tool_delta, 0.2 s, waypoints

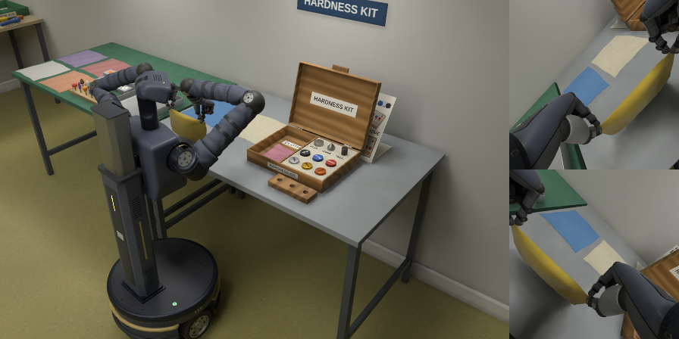R -245 975 1907, -2 100 -3, 49 4 87, 0, tips 15 38 124, 17 52 125, 7 45 63, -10 43 56, -22 42 51. L -411 976 2047, -4 100 -2, -80 -4 -60, 0, tips 15 -40 125, 16 -53 126, 6 -45 63, -10 -43 56, -22 -42 51. Base. Camera 1123, -1 55 84, 100 1 0

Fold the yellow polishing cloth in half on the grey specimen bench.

R478491503502500500500t503525489i505475487m500500500r500499500l500500500 L524500502499501500501t503471487i506528486m500500500r500500500l501501500 B500500500
